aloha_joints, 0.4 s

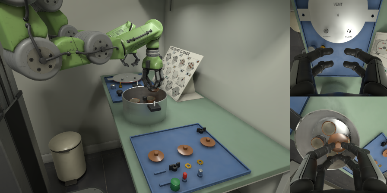R joints -32 5 74 23 133 129 -148, 500 65 158, 0 -1 -100, 69 -73 0, 11, tips 18 -14 146, 18 13 146, -18 5 145, -18 -5 145. L joints 38 22 45 38 131 133 -88, 503 531 145, 0 0 -100, 100 -1 0, 24, tips 18 20 131, 18 -20 131, -18 -20 131, -18 20 131. Torso joints 777. Base. Camera 225 -689 465, 28 87 -41, 95 -31 -1
[0.668, 0.387, 0.780, 0.666, 2.286, 2.320, -1.531, 0.19, 0.018, 0.020, 0.131, 0.018, -0.020, 0.131, -0.018, -0.020, 0.131, -0.018, 0.020, 0.131, -0.561, 0.096, 1.286, 0.409, 2.327, 2.251, -2.579, 0.09, 0.018, -0.014, 0.146, 0.018, 0.013, 0.146, -0.018, 0.005, 0.145, -0.018, -0.005, 0.145, 0.777, 0.000, 0.000, 0.000]

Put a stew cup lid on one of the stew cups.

[0.667, 0.384, 0.783, 0.667, 2.285, 2.323, -1.532, 0.19, 0.018, 0.020, 0.131, 0.018, -0.021, 0.131, -0.018, -0.021, 0.131, -0.018, 0.020, 0.130, -0.637, 0.164, 1.164, 0.422, 2.377, 2.175, -2.488, 0.00, 0.018, 0.001, 0.140, 0.018, -0.011, 0.135, -0.018, -0.015, 0.134, -0.018, 0.014, 0.134, 0.777, 0.000, 0.000, 0.000]
